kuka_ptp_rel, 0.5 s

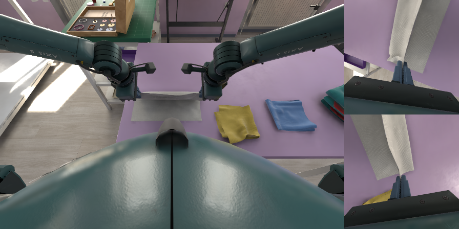R joints 110 32 -127 116 -106 53 -1, 452 -114 905, 32 8 -95, 95 -1 32, 2. L joints 109 36 -126 117 -106 53 -4, 450 128 904, 30 -10 -95, -95 -2 -30, 2. Torso joints 395. Base. Head 0 57. Camera 99 0 1309, 54 0 -84, 0 -100 0

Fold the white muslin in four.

R: PTP_REL {A1 -6.76, A2 1.66, A3 0.59, A4 8.04, A5 -19.16, A6 5.68, A7 14.35}
R: GRIP(0.0)
L: PTP_REL {A1 -6.28, A2 2.20, A3 0.13, A4 8.22, A5 -19.42, A6 4.40, A7 13.72}
L: GRIP(0.8)
SET_torso({t1 -1.3})
